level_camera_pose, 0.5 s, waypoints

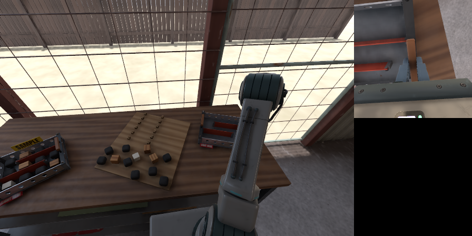R 417 602 595, 0 100 0, 98 0 -21, 14. Base. Camera 1565, 0 68 74, 100 0 0
R604651399500600500598500479014 B500500500

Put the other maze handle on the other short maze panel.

R604653399500600500598500479008
